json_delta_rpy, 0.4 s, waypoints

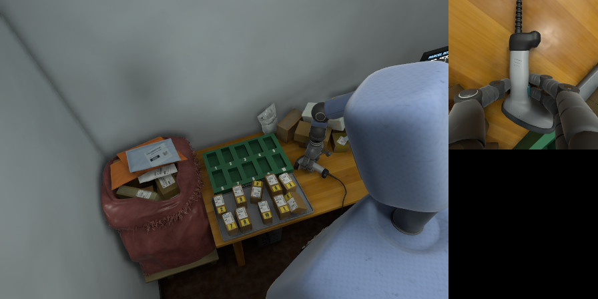R 616 -452 780, -2 1 -100, -29 96 1, 33, tips 0 -35 177, 15 18 178, -15 23 177. Base. Camera 11 277 2034, 59 -24 -77, -50 -86 -11

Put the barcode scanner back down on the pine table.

{"arm": {"position": {"x": 0.0, "y": 0.2, "z": 0.2}, "grip": 0.23, "thumb": {"thumb_x": 0.0, "thumb_y": -2.1, "thumb_z": 0.1}, "index": {"index_x": 0.0, "index_y": 2.2, "index_z": 0.1}, "middle": {"middle_x": 0.0, "middle_y": 2.2, "middle_z": 0.1}}}
